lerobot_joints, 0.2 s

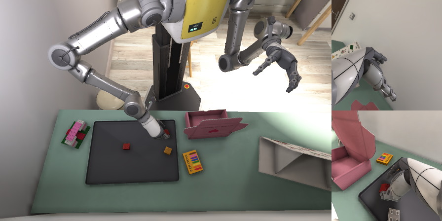R joints -17 73 -36 126 6 -21 89, 399 -325 50, 3 50 -86, 100 -7 0, 28, tips 14 20 134, 16 81 135, 7 47 80, -11 43 71. L joints 20 -7 2 144 -162 82 -113, 525 15 440, 47 -86 -20, -88 -46 -10, 104, tips 9 10 133, 25 -112 135, 6 -113 135, -11 -113 131. Torso joints 779. Base. Camera 677 -520 943, -38 25 -89, 47 88 5
{"right_j1.pos": -16.7, "right_j2.pos": 72.9, "right_j3.pos": -36.0, "right_j4.pos": 125.6, "right_j5.pos": 5.6, "right_j6.pos": -20.8, "right_j7.pos": 89.2, "right_grip.pos": 27, "right_thumb_x.pos": 13.6, "right_thumb_y.pos": 20.3, "right_thumb_z.pos": 133.9, "right_index_x.pos": 16.1, "right_index_y.pos": 81.2, "right_index_z.pos": 135.2, "right_middle_x.pos": 6.8, "right_middle_y.pos": 47.1, "right_middle_z.pos": 80.1, "right_ring_x.pos": -11.0, "right_ring_y.pos": 43.4, "right_ring_z.pos": 71.4, "left_j1.pos": 20.1, "left_j2.pos": -6.8, "left_j3.pos": 2.4, "left_j4.pos": 144.0, "left_j5.pos": -161.9, "left_j6.pos": 81.6, "left_j7.pos": -112.6, "left_grip.pos": 100, "left_thumb_x.pos": 8.8, "left_thumb_y.pos": 9.9, "left_thumb_z.pos": 133.1, "left_index_x.pos": 24.9, "left_index_y.pos": -112.5, "left_index_z.pos": 134.8, "left_middle_x.pos": 6.5, "left_middle_y.pos": -112.5, "left_middle_z.pos": 135.3, "left_ring_x.pos": -11.4, "left_ring_y.pos": -113.3, "left_ring_z.pos": 131.3, "t1.pos": 778.5, "forward.pos": 0.0, "left.pos": 0.0, "turn_left.pos": 0.0}

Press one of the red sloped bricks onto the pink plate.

{"right_j1.pos": -15.8, "right_j2.pos": 71.1, "right_j3.pos": -37.4, "right_j4.pos": 123.1, "right_j5.pos": 5.5, "right_j6.pos": -19.5, "right_j7.pos": 87.8, "right_grip.pos": 20, "right_thumb_x.pos": 14.6, "right_thumb_y.pos": 24.9, "right_thumb_z.pos": 133.9, "right_index_x.pos": 16.1, "right_index_y.pos": 76.6, "right_index_z.pos": 135.2, "right_middle_x.pos": 6.7, "right_middle_y.pos": 47.2, "right_middle_z.pos": 79.9, "right_ring_x.pos": -10.2, "right_ring_y.pos": 43.4, "right_ring_z.pos": 71.5, "left_j1.pos": 20.1, "left_j2.pos": -6.8, "left_j3.pos": 2.4, "left_j4.pos": 144.0, "left_j5.pos": -161.9, "left_j6.pos": 81.6, "left_j7.pos": -112.6, "left_grip.pos": 100, "left_thumb_x.pos": 8.8, "left_thumb_y.pos": 9.9, "left_thumb_z.pos": 133.1, "left_index_x.pos": 24.9, "left_index_y.pos": -112.5, "left_index_z.pos": 134.8, "left_middle_x.pos": 6.5, "left_middle_y.pos": -112.5, "left_middle_z.pos": 135.3, "left_ring_x.pos": -11.4, "left_ring_y.pos": -113.3, "left_ring_z.pos": 131.3, "t1.pos": 778.5, "forward.pos": 0.1, "left.pos": -0.2, "turn_left.pos": 0.0}
